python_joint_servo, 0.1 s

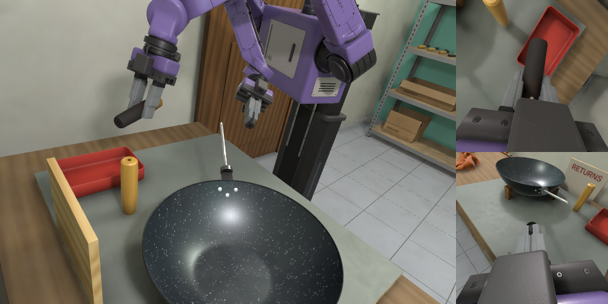R joints 127 -16 58 115 -9 57 -76, 355 250 154, 48 81 -33, 86 -38 33, 4. L joints 142 -4 4 83 -4 -50 67, 632 233 178, 29 17 -94, 60 -80 4, 30. Torso joints 663. Base. Camera 758 858 463, -44 -75 -50, -90 41 16
right.servo_j([2.213, -0.271, 1.004, 2.007, -0.161, 0.992, -1.328])
right.gripper.move(0.004)
left.servo_j([2.471, -0.062, 0.078, 1.455, -0.072, -0.874, 1.172])
left.gripper.move(0.030)
torso.move(0.663)
base.move(0.000, 0.000, 0.000)

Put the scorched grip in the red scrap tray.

right.servo_j([2.213, -0.270, 1.003, 2.007, -0.163, 0.992, -1.327])
right.gripper.move(0.000)
left.servo_j([2.318, -0.023, 0.084, 1.328, -0.193, -0.737, 0.970])
left.gripper.move(0.000)
